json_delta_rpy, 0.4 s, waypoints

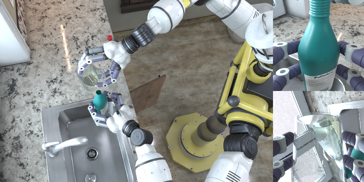R 840 338 1124, 56 61 -57, -62 -14 -77, 97, tips 30 -62 234, 29 60 234, -29 64 234, -29 -65 234. L 760 400 961, 86 -35 -37, -38 -93 -1, 69, tips 30 49 234, 29 -46 233, -29 -49 234, -29 51 235. Camera 443 820 2199, 12 -42 -90, -91 -41 7

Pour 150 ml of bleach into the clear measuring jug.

{"right": {"position": {"x": -3.5, "y": 0.4, "z": 5.5}, "rotation": {"roll": -2.9, "pitch": -4.3, "yaw": -0.2}, "grip": 0.41, "thumb": {"thumb_x": -0.1, "thumb_y": 18.3, "thumb_z": -2.8}, "index": {"index_x": 0.0, "index_y": -29.7, "index_z": -5.8}, "middle": {"middle_x": 0.0, "middle_y": -30.8, "middle_z": -5.3}, "ring": {"ring_x": 0.0, "ring_y": 32.9, "ring_z": -5.3}}, "left": {"position": {"x": -0.3, "y": 0.0, "z": 2.1}, "rotation": {"roll": 0.5, "pitch": 0.0, "yaw": 0.0}, "grip": 0.28, "thumb": {"thumb_x": 0.0, "thumb_y": -29.0, "thumb_z": -7.4}, "index": {"index_x": 0.0, "index_y": 36.4, "index_z": -11.0}, "middle": {"middle_x": 0.0, "middle_y": 39.7, "middle_z": -11.1}, "ring": {"ring_x": 0.0, "ring_y": -41.0, "ring_z": -11.7}}}
